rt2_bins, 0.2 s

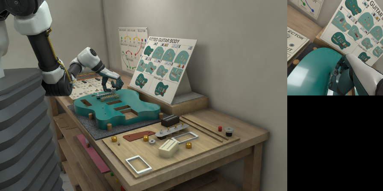R 521 -306 909, 0 0 -100, 35 -94 0, 12, tips 19 29 106, 17 66 107, 6 45 69, -10 42 62, -22 40 56. Base. Camera -728 -536 1272, 95 6 -30, 4 -100 -7

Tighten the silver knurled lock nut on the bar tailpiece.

0 128 128 128 128 128 128 225 121 129 128 135 126 128 128 128 128 128 128 128 128 128 128 128 128 128
